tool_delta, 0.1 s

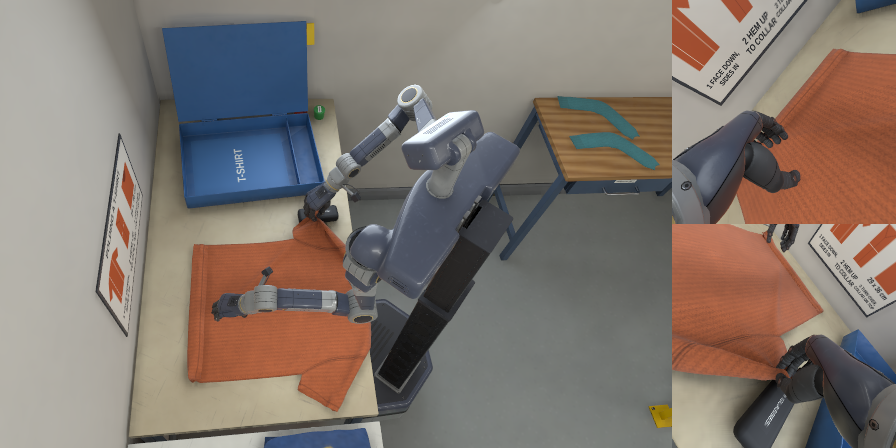R 89 1594 1043, 1 100 0, -86 0 -51, 0, tips 17 46 121, 22 62 125, 4 60 125, -12 57 122, -27 59 109. L -171 1580 654, 0 100 0, 97 0 -25, 52, tips 15 -14 125, 21 -80 126, 4 -81 125, -12 -81 122, -28 -83 109. Base. Camera 2462, 8 84 53, 100 -10 0

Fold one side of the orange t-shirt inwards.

R506511499499500496499t501518491i499484494m501494498r500501500l500500500 L483511500500500496499t500500500i500500500m500500500r500500500l500500500 B502502481
